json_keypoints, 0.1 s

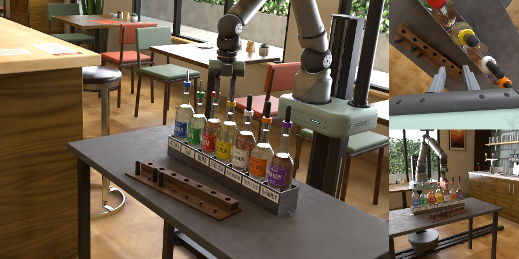R 542 45 319, -1 0 -100, -79 61 0, 34. Base. Camera 1641 1233 749, -60 -73 -32, -78 62 6
{"arm": {"points": [542.5, 44.8, 439.3, 563.0, 28.4, 319.2, 520.6, 61.2, 319.4]}, "base": [0.0, 0.0, 0.000]}

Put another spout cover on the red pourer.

{"arm": {"points": [572.4, 29.8, 402.3, 593.3, 13.5, 282.2, 551.0, 46.3, 282.4]}, "base": [0.0, -0.1, 0.000]}
